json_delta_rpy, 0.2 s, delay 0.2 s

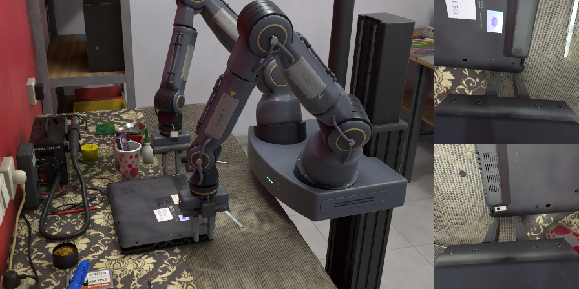R 394 -186 32, 1 4 -100, 100 0 1, 26. L 398 170 33, 0 -4 -100, -100 1 0, 26. Base. Camera 691 1191 747, -28 -87 -41, -95 30 1

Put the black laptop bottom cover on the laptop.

{"right": {"position": {"x": -0.2, "y": -0.3, "z": -0.2}}}
